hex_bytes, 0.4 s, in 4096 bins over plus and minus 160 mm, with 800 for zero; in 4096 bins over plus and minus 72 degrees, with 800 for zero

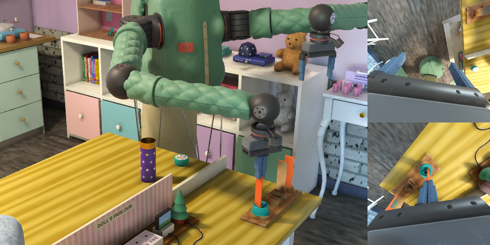R 235 722 1459, 0 100 -1, -91 0 -42, 1. L 477 535 1877, 0 100 0, -92 0 -39, 110. Base. Camera 873, 0 36 93, 100 -1 0

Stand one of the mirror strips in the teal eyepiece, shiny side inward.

80A8077E680E7FC800E11806802804800800800000800800800
